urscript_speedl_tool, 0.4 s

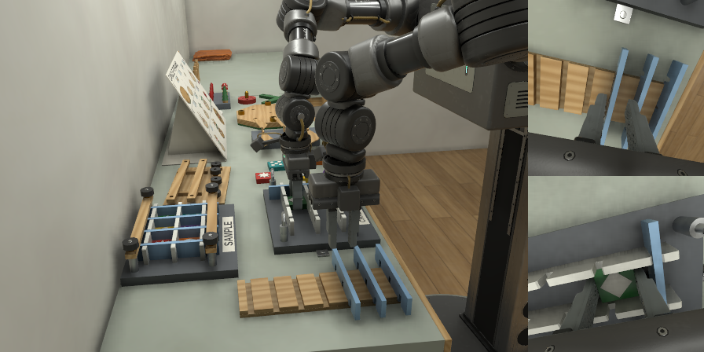R 54 509 1065, 0 100 0, -8 0 100, 43. L 119 453 778, 0 100 0, 100 0 10, 24. Base. Camera 1304, -1 39 92, 100 4 0

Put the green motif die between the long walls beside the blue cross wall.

speedl(in_tool([0.000, 0.000, 0.000, -0.01, 0.00, 0.00]), a=5) # right
rq_move(120) # right
speedl(in_tool([0.000, 0.000, 0.000, 0.00, 0.00, 0.00]), a=5) # left
rq_move(200) # left
set_base([0.000, 0.000, 0.000])
